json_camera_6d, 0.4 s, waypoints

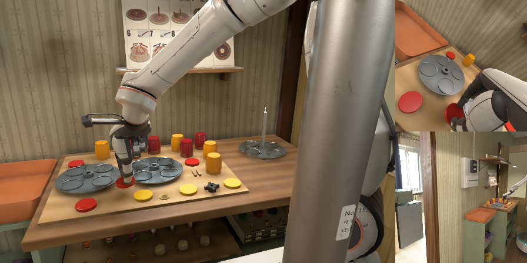R -210 124 776, -1 95 32, -44 -29 85, 14, tips 21 42 177, 22 91 179, 10 64 89, -14 61 79, -31 59 72. Base. Camera 443, 1 -95 -32
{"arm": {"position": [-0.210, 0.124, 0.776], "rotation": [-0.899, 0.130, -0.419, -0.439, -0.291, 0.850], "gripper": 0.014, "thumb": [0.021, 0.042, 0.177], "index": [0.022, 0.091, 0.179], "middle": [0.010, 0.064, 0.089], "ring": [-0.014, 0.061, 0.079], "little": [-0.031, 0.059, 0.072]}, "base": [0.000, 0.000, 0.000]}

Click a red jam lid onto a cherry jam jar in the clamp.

{"arm": {"position": [-0.165, 0.075, 0.853], "rotation": [-0.851, 0.156, -0.502, -0.525, -0.277, 0.805], "gripper": 0.000, "thumb": [0.023, 0.062, 0.172], "index": [0.025, 0.072, 0.173], "middle": [0.010, 0.064, 0.089], "ring": [-0.014, 0.061, 0.079], "little": [-0.031, 0.059, 0.072]}, "base": [0.000, 0.000, 0.000]}
